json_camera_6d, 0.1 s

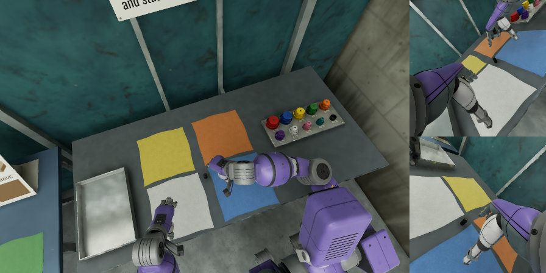R 56 155 913, 8 46 88, -72 -59 37, 71, tips 15 -12 123, 16 104 124, 6 44 75, -10 40 66. L -119 307 808, 8 46 88, -2 89 -46, 96, tips 15 12 123, 21 -106 124, 4 -106 125, -13 -107 122. Base. Camera 989, -8 -46 -88
{"right": {"position": [0.056, 0.155, 0.913], "rotation": [-0.690, 0.665, -0.287, -0.720, -0.588, 0.369], "gripper": 0.071, "thumb": [0.015, -0.012, 0.123], "index": [0.016, 0.104, 0.124], "middle": [0.006, 0.044, 0.075], "ring": [-0.010, 0.040, 0.066]}, "left": {"position": [-0.119, 0.307, 0.808], "rotation": [0.997, -0.022, -0.077, -0.017, 0.887, -0.462], "gripper": 0.096, "thumb": [0.015, 0.012, 0.123], "index": [0.021, -0.106, 0.124], "middle": [0.004, -0.106, 0.125], "ring": [-0.013, -0.107, 0.122]}, "base": [0.000, 0.000, 0.000]}

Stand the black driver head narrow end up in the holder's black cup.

{"right": {"position": [0.056, 0.155, 0.912], "rotation": [-0.690, 0.665, -0.286, -0.720, -0.588, 0.369], "gripper": 0.071, "thumb": [0.015, -0.012, 0.123], "index": [0.016, 0.105, 0.125], "middle": [0.006, 0.044, 0.075], "ring": [-0.010, 0.040, 0.066]}, "left": {"position": [-0.119, 0.307, 0.808], "rotation": [0.997, -0.021, -0.077, -0.017, 0.887, -0.462], "gripper": 0.096, "thumb": [0.015, 0.012, 0.123], "index": [0.021, -0.106, 0.124], "middle": [0.004, -0.106, 0.125], "ring": [-0.013, -0.107, 0.122]}, "base": [0.006, 0.031, -0.033]}
